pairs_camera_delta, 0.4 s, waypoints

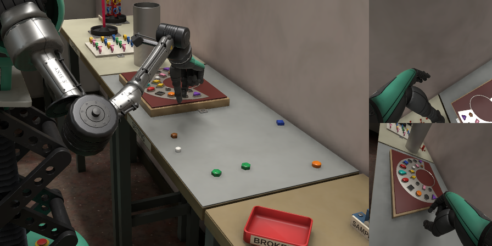R -7 -75 1331, -1 90 45, 34 -42 84, 11, tips 15 29 124, 15 65 126, 6 44 72, -10 41 64, -22 40 58. L 14 -478 1475, -3 91 42, -92 14 -37, 96, tips 15 12 123, 21 -106 124, 4 -106 125, -13 -107 122, -28 -104 102. Base. Camera 563, 3 -91 -42

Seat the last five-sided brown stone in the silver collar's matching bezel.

R: position x=-17 y=+73 z=-88 rotation rx=-0.5 ry=-0.1 rz=+0.3 grip=+5 thumb thumb_x=+0 thumb_y=-4 thumb_z=+0 index index_x=-1 index_y=+4 index_z=+0 middle middle_x=+0 middle_y=+0 middle_z=+2 ring ring_x=+0 ring_y=-1 ring_z=+2 little little_x=+0 little_y=+0 little_z=+1 | L: position x=+0 y=+0 z=+0 rotation rx=+0.1 ry=+0.0 rz=+0.0 | base forward=+0 left=+0 turn_left=+0.0
